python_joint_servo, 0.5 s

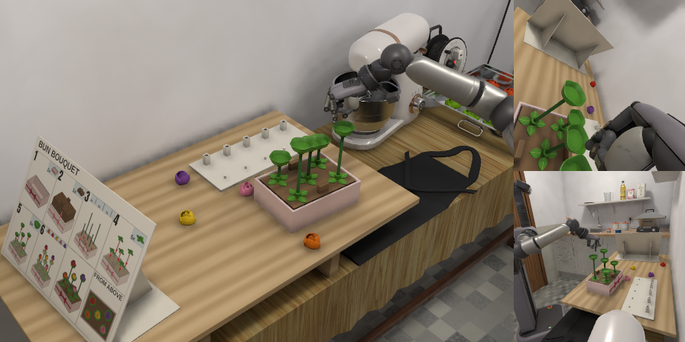R joints 133 97 68 94 -89 -65 -6, 466 -466 373, 15 0 -99, 99 5 15, 0, tips 18 37 68, 15 39 104, 5 36 62, -9 34 56. Torso joints 701. Base. Camera 564 830 1167, 5 -80 -59, -100 -8 2
arm.servo_j([2.315, 1.689, 1.192, 1.634, -1.557, -1.143, -0.111])
arm.gripper.move(0.000)
arm.move_thumb(0.018, 0.037, 0.068)
arm.move_index(0.015, 0.039, 0.104)
arm.move_middle(0.005, 0.036, 0.062)
arm.move_ring(-0.009, 0.034, 0.056)
torso.move(0.701)
base.move(0.000, 0.000, 0.000)

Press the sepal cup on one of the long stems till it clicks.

arm.servo_j([2.344, 1.792, 1.239, 1.655, -1.571, -1.183, -0.167])
arm.move_index(0.015, 0.040, 0.105)
